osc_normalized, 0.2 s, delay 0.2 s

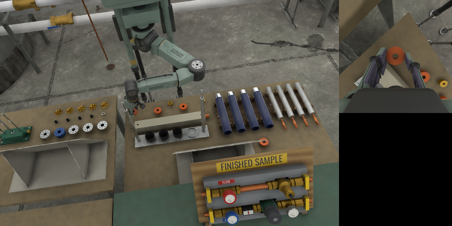R 515 -149 763, -16 -18 -97, -77 64 0, 45. Base. Camera 1526 138 2007, -61 -5 -79, 10 99 -13

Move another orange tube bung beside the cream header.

[-0.009, -0.012, -0.088, 0.002, -0.003, -0.018, 0.39, 0.000, 0.000, 0.000]
